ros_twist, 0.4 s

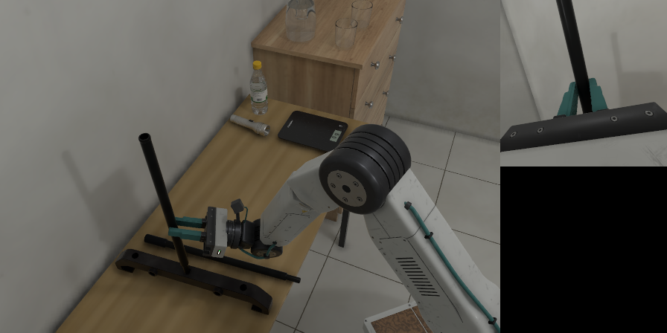R 705 -531 267, 91 -27 31, -28 -96 0, 21. Camera 680 130 1079, -17 -68 -71, -95 31 -7

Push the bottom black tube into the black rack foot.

twist: {linear: {x: -0.002, y: 0.001, z: -0.010}, angular: {x: 0.00, y: 0.00, z: 0.00}}
gripper: {position: 0.000}
